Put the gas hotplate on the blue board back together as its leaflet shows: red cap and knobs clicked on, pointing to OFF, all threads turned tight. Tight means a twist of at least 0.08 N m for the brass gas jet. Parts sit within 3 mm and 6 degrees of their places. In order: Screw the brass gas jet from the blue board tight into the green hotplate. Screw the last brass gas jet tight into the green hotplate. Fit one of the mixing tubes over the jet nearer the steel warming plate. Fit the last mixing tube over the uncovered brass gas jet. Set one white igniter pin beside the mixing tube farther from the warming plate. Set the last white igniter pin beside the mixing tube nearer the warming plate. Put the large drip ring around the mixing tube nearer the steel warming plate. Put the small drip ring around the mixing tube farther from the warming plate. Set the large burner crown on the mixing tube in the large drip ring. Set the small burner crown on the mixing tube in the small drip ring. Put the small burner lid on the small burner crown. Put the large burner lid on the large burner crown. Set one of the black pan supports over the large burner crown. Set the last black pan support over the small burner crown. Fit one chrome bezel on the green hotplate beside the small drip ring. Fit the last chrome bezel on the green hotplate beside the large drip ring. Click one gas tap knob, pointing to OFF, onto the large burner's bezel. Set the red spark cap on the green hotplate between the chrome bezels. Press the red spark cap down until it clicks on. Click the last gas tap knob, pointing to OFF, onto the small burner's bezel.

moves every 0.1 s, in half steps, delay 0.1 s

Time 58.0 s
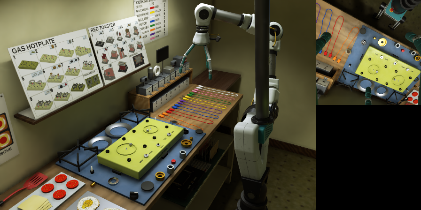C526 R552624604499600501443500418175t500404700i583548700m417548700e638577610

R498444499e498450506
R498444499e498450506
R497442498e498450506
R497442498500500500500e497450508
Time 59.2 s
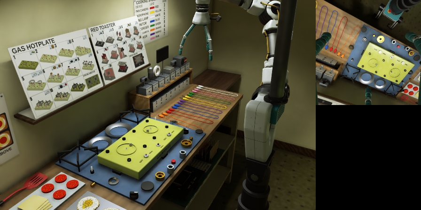C526 R551603605500600500443500418175t500404700i583548700m417548700e636556612

hold
R501494496500500500500
hold
R501496496
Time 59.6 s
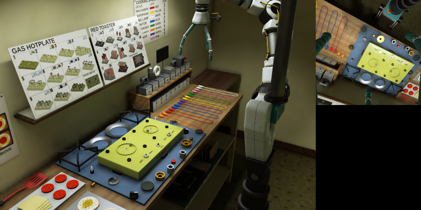C526 R551603605500600500443500418175t500404700i583548700m417548700e636556612

B500501500
B501507501
B502517501
B503530502
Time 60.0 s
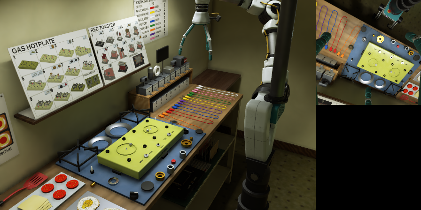C526 R550603604499600500443499418175t500404700i583548700m417548700e634556610

B504541503
B506551504
B507558504
B507564505
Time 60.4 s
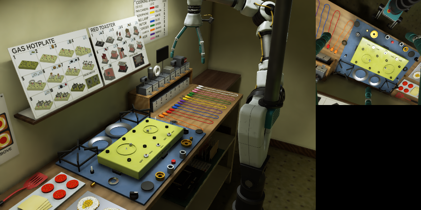C526 R535603587500600500444500417175t500404700i583548700m417548700e619555594

B507567506
B508570506
B508570505
B508569505
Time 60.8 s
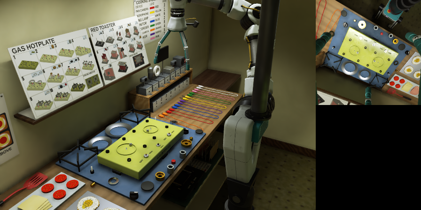C526 R518602567500600500446500416175t500404700i583548700m417548700e605555578

B507565505
B507560505
B506553505
B505544504
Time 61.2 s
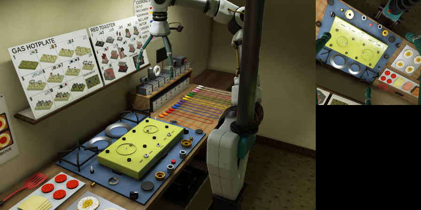C526 R498602543500600500447500415175t500404700i583548700m417548700e584556555

B504534503
B503523502
B502512501
hold
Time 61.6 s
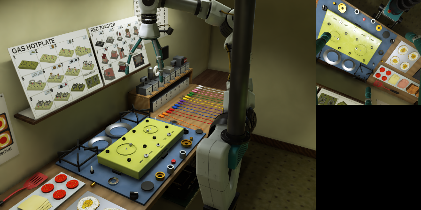C526 R490602534500600500447500415175t500404700i583548700m417548700e577556547

hold
hold
hold
hold
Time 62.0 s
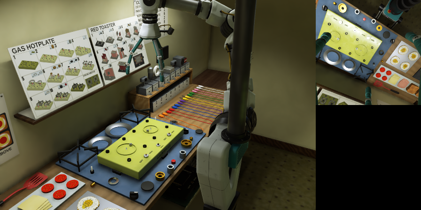C526 R492603537500600500447500415175t500404700i583548700m417548700e577556547

hold
hold
hold
hold
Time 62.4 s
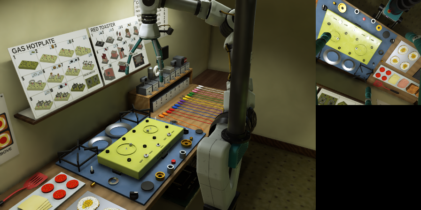C526 R491602535500600500447500415175t500404700i583548700m417548700e576556546

hold
hold
R503498499
R508496506502498501500
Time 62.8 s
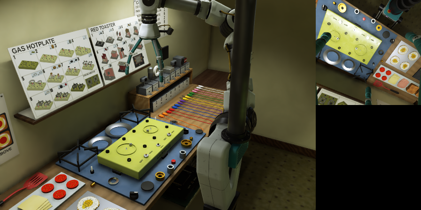C526 R491603536500600500447500415175t500404700i583548700m417548700e576556546

R514494515503498502500
R523490526506496502500e530502502
R534488538506496502500e541500497
R544488550508492503500e551502496
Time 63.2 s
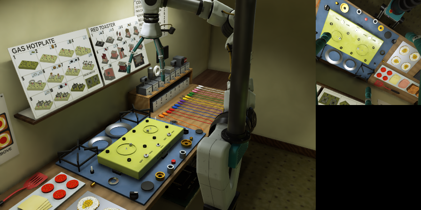C526 R494602540499600502449501414175t500404700i583548700m417548700e579556546

R554488559509492504500e562506499
R564488569509490504500e572510498
R576486577509488504500e580512497
R586488584511486502500e589516498
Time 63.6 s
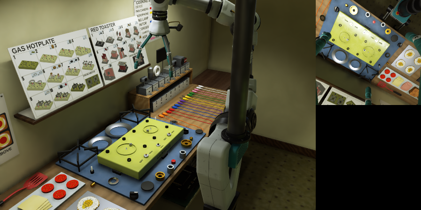C526 R501600549497600506452503412175t500404700i583548700m417548700e587557546

R598492587511484502500e594522497
R607500591511482502500e600530499
R617506591509478501500e606538498
R626514592509476501500e608548499
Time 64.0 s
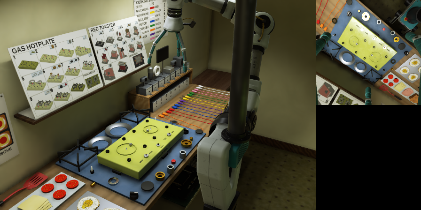C526 R518600565494599511461507408175t500404700i583548700m417548700e605561545

R630524590507472500500e609556500
R632538587506470499500e608566502
R631550581503466499500e604574504
R629564574501462498500e599582508
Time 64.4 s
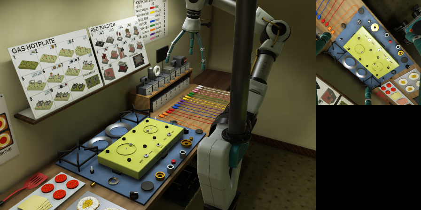C526 R538605580491599512476510403175t500404700i583548700m417548700e622570545

R621576567499456497500e592590510
R612588560498452496500e585598515
R598600551497448498500e575604518
R583608545497444498500e566608521
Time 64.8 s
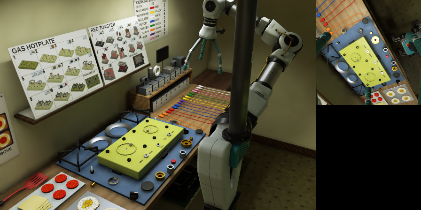C526 R556618590489599508500508400175t500404700i583548700m417548700e636584546

R567616537497438498500e553610525
R551620528497434498500e541610528
R533620523497430498500e529610532
R516618516497426498500e515606537
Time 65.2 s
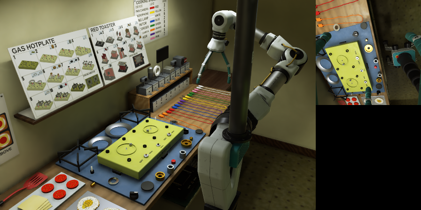C526 R565634595487599503529506405175t500404700i583548700m417548700e642597549

R500614510498424499500e504602539
R486610503498422499500e496596541
R476602500501422498500e490588539
R466594496501422498500e478580543
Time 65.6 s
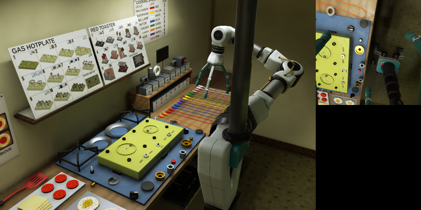C526 R565654597488599496568505427175t500404700i583548700m417548700e644616556

R459584493504422498500e475570539
R454574493504424498500e467560540
R451564490507426497500e467554538
R451554490507428497500e466544535
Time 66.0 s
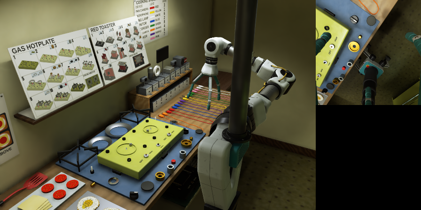C526 R560666596491599493590505457175t500404700i583548700m417548700e640624561

R452546489507432497500e466536532
R454538490508436496500e464528531
R458532490508440496500e466522528
R461526493508446496500e469516524
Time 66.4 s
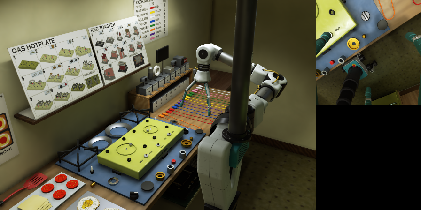C526 R552675595496600495600504496175t500404700i583548700m417548700e633632568

R467520492508452496500e475510519
R471516492507458497500e476506517
R474510492507464497500e482504512
R479506495507472497500e488504511
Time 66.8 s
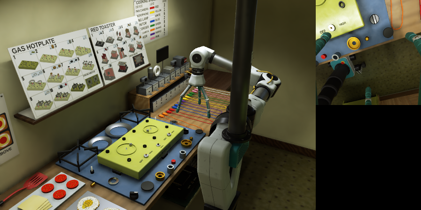C526 R547678595499600498598502521175t500404700i583548700m417548700e628633571

R483504496504478498500e490502508
R489502495503484499500e494502505
Re497502501
hold
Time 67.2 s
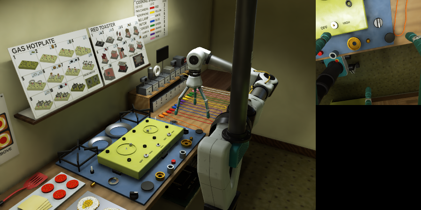C526 R545679595500600499595500530175t500404700i583548700m417548700e626633572

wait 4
R502494494
hold
hold
hold
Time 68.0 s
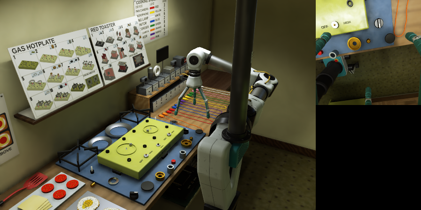C526 R545678594500600500595500531175t500404700i583548700m417548700e626633572

hold
R501506496t500504500i497498500m503498500
R501516496t500509500i492495500m508495500
R501524496t500512500i490494500m510494500
R499528497t500511500i490495500m510495500
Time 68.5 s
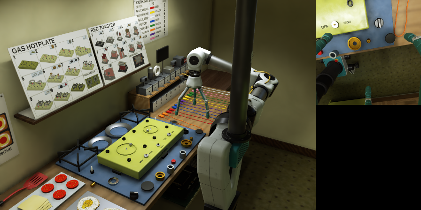C526 R545680594500600500595500531164t500411700i577544700m423544700e627633572

R499534497t500511500i490495500m510495500
R499540497t500511500i491495500m510495500
R501546496t500511500i491494500m509494500
R501550496t500511500i491494500m509494500
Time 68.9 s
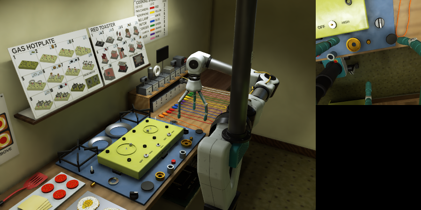C526 R545686594500600500595500531135t500427700i564537700m436537700e628634571

R499552497t500511500i490494500m509494500
R501554496t500511500i490495500m510495500
R501554496t500511500i490495500m510495500
R499552497t500511500i490494500m510494500
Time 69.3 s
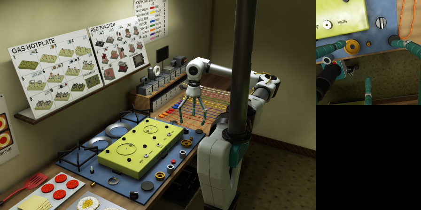C526 R545694594500600500595500531106t500441700i552530700m448530700e630634570

R499552497t500511500i490494500m510494500
R499550497t500512500i490494500m510494500
R501548496t500512500i490494500m510494500
R501546496t500512500i490494500m510494500
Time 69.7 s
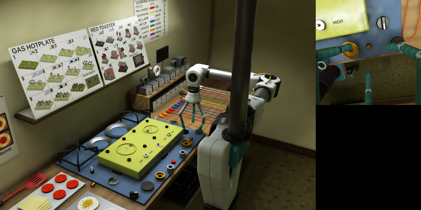C526 R544703594500600500595500531076t500457700i539522700m461522700e630634570

R501544496t500512500i489494500m511494500
R501540498t500513500i489494500m511494500
R499530497t500512500i489494500m511494500
R499522497t500506500i495497500m505497500
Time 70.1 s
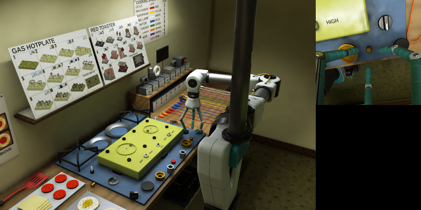C526 R544709594500600500595500531048t500471700i527516700m473516700e630634570

R499516497t500503500i495497500m505497500
R499514497t500509498i489494497m511494497
Rt500501500i498499500m502499500
Rt500498500
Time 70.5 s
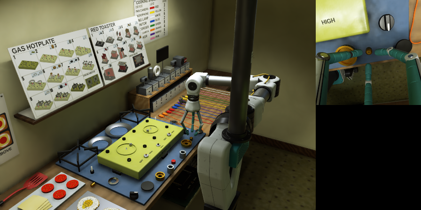C526 R544713594500600500595500531027t500481699i517510699m483510699e630634570

Ri504502501m496502501
R502498497
hold
hold
R501516498501500498500
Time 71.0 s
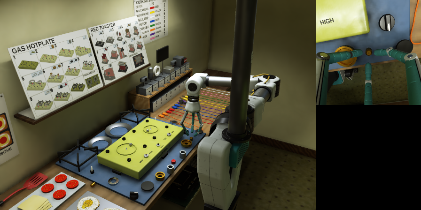C526 R544714594500600500595501531030t500479699i518511699m482511699e630634570

R500532500
R500542500
R500540500
R501526498
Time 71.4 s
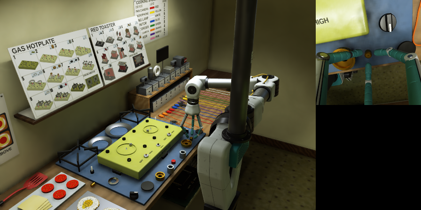C526 R545719595501600500595500531030t500479699i518511699m482511699e629634571

hold
hold
Rt500502500i498499500m502499500
Rt500505500i496498500m504498500
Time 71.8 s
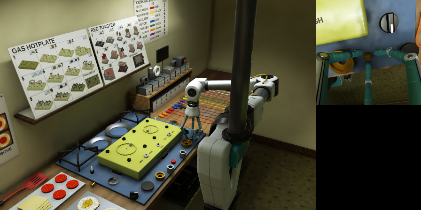C526 R545721595500600500595500531030t500479699i518511699m482511699e629634571

Ri496498500m504498500
Rt500505500i496498500m504498500
Rt500505500i496498500m504498500
Rt500505500i496498500m504498500
